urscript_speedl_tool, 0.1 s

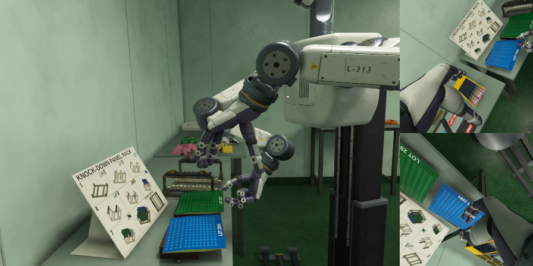R 73 346 885, -97 23 1, 23 97 0, 23, tips 15 28 124, 24 68 125, 6 65 125, -10 40 66, -22 39 59. L 58 161 573, 0 100 0, 81 0 -58, 96, tips 15 12 123, 21 -106 124, 4 -106 125, -13 -107 122, -28 -104 102. Base. Camera 1336, -1 16 99, 100 5 0

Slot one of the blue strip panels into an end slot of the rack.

speedl(in_tool([0.002, 0.229, 0.057, -0.05, 0.04, 0.02]), a=5) # right
rq_move(202) # right
set_thumb([0.000, 0.020, 0.001]) # right
set_index([0.000, -0.011, -0.002]) # right
set_middle([0.000, 0.000, 0.000]) # right
set_ring([0.000, 0.000, 0.000]) # right
set_little([0.000, 0.000, 0.000]) # right
speedl(in_tool([0.000, 0.000, 0.000, 0.00, 0.00, 0.00]), a=5) # left
rq_move(0) # left
set_thumb([0.000, 0.000, 0.000]) # left
set_index([0.000, 0.000, 0.000]) # left
set_middle([0.000, 0.000, 0.000]) # left
set_ring([0.000, 0.000, 0.000]) # left
set_little([0.000, 0.000, 0.000]) # left
set_base([0.000, 0.000, 0.00])
